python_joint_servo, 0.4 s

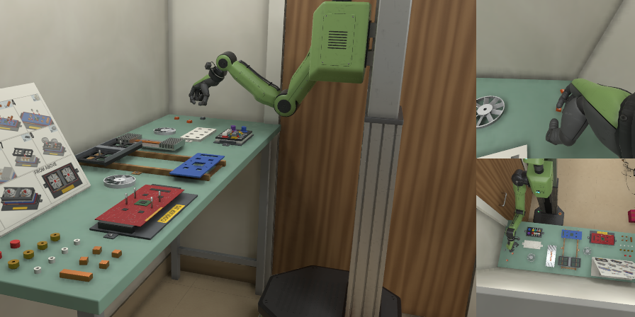R joints 26 9 101 -89 38, 609 -222 85, 13 22 -97, 83 -55 -1, 14, tips 17 26 106, 17 68 107, 7 43 74, -10 40 66. Torso joints 672. Base. Camera -94 1656 454, 26 -92 -28, -96 -28 3
arm.servo_j([0.449, 0.158, 1.757, -1.546, 0.657])
arm.gripper.move(0.014)
arm.move_thumb(0.017, 0.026, 0.106)
arm.move_index(0.017, 0.068, 0.107)
arm.move_middle(0.007, 0.043, 0.074)
arm.move_ring(-0.010, 0.040, 0.066)
torso.move(0.672)
base.move(0.000, 0.000, 0.000)

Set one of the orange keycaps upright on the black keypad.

arm.servo_j([0.526, 0.149, 1.621, -1.512, 0.554])
